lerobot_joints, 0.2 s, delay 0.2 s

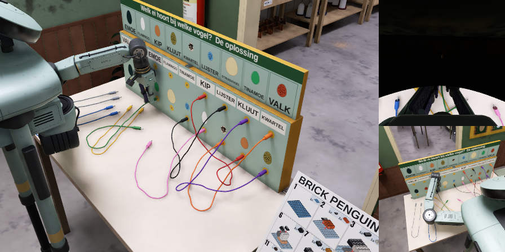R joints -77 92 78 105 -90 -93 -29, 704 208 73, 16 0 -99, 3 -100 0, 12. Torso joints 606. Base. Camera -58 -990 922, 52 63 -58, 77 -64 0
{"j1.pos": -77.3, "j2.pos": 91.9, "j3.pos": 78.2, "j4.pos": 105.0, "j5.pos": -90.5, "j6.pos": -93.0, "j7.pos": -29.2, "grip.pos": 10, "t1.pos": 606.5, "forward.pos": 0.0, "left.pos": 0.0, "turn_left.pos": 0.0}

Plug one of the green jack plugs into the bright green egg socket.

{"j1.pos": -76.4, "j2.pos": 91.5, "j3.pos": 78.0, "j4.pos": 103.7, "j5.pos": -89.2, "j6.pos": -91.8, "j7.pos": -28.9, "grip.pos": 0, "t1.pos": 606.6, "forward.pos": -0.1, "left.pos": 0.0, "turn_left.pos": 0.0}
